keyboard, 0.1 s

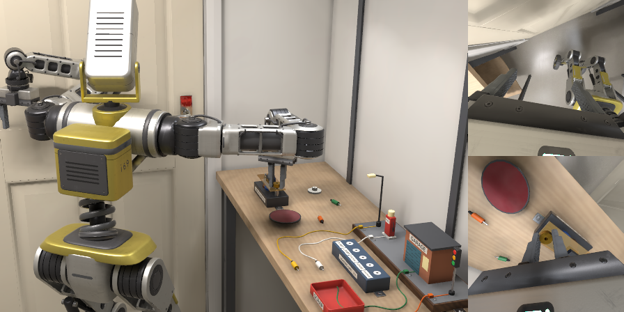R 139 771 1901, 0 100 0, -92 0 40, 24. L -643 601 1932, 0 100 0, 95 0 -32, 110. Base. Camera 846, 0 34 94, 100 -1 0

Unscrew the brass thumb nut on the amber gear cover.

R> q1 x24
